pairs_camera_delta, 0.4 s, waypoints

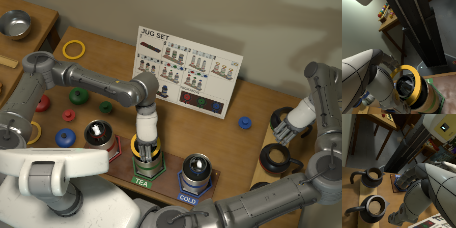R 402 64 1310, 0 42 91, -82 52 -24, 75, tips 11 5 134, 25 97 136, 7 97 136, -11 97 131. L -87 101 1366, 2 43 90, -8 -90 43, 94, tips 10 4 133, 26 -106 135, 7 -106 135, -11 -46 60. Base. Camera 1528, 0 -42 -91

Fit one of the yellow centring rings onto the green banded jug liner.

R: position x=+0 y=+0 z=+0 grip=+1 thumb thumb_x=+0 thumb_y=+0 thumb_z=+0 index index_x=+0 index_y=+0 index_z=+0 ring ring_x=+0 ring_y=+0 ring_z=-1 | L: position x=+0 y=+15 z=+31 rotation rx=+0.0 ry=+1.1 rz=-0.5 grip=-14 thumb thumb_x=+2 thumb_y=-24 thumb_z=+1 index index_x=-1 index_y=+13 index_z=+2 middle middle_x=+0 middle_y=+10 middle_z=+0 ring ring_x=+0 ring_y=+1 ring_z=+1 | base forward=+0 left=+0 turn_left=+0.0
